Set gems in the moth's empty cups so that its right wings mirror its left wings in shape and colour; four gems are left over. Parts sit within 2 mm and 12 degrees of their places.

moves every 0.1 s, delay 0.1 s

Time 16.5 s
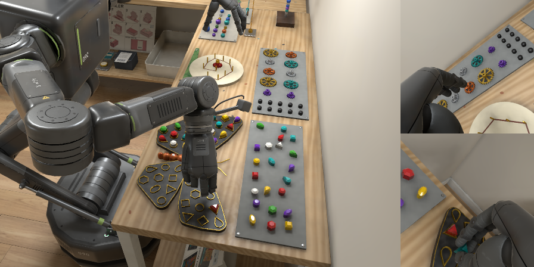C544 R498660360501600500499500400004t515537625i524555626m506556626r490541559l478540554e436596336 L515629498500600500402500520096t515512623i521394624m504394625r487393622l472396602e475611575

R476507472500515500500
R486514485500512500500
R495515496499508500500
R499509500499504501500
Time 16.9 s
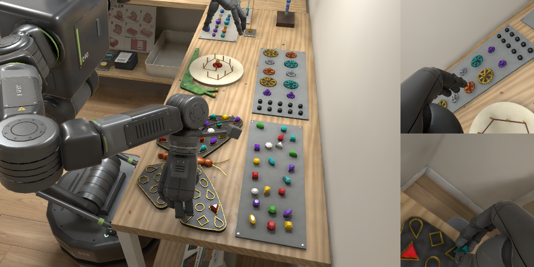C544 R490664351501600501481501402004t515537625i524555626m506556626r490541559l478540554e431599333 L515629498500600500402500520096t515512623i521394624m504394625r487393622l472396602e475611575

hold
hold
hold
R500500501
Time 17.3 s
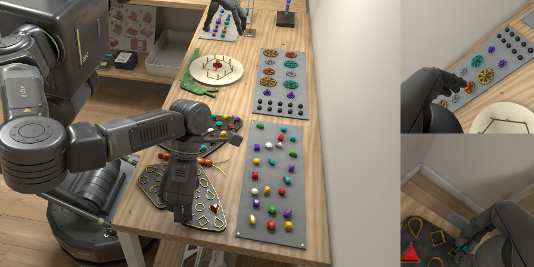C544 R490666351500600500479500402004t515537625i524555626m506556626r490541559l478540554e432599334 L515629498500600500402500520096t515512623i521394624m504394625r487393622l472396602e475611575

R501501502t499506498i500497499r500501500
R501503501
R500504501
R499503500
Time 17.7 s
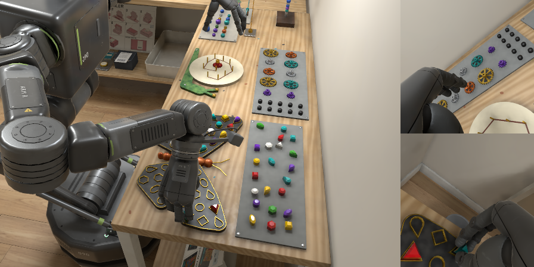C544 R490667351500600500479500402004t515537625i524555626m506556626r490541559l478540554e433599334 L516629498500600500402500520096t515512623i521394624m504394625r487393622l472396602e475611575

hold
hold
Rt500503499i500499499m500498499
Rt500501500i500501500m500500501
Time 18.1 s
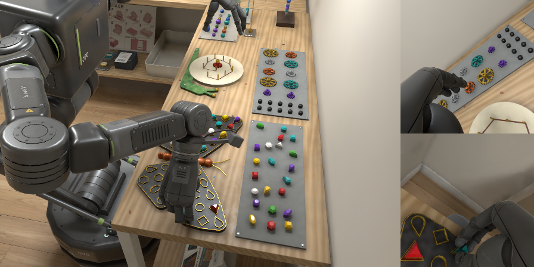C544 R490667351500600500479500402004t515536625i525555625m506556625r490542559l478540554e433600334 L515629498500600500402500520096t515512623i521394624m504394625r487393622l472396602e475611575

Rt500499500m500501500
Rt500498500i500502500m500502500
Rt500498500i500503500m500503500
Rt500497500i500503500m500504500
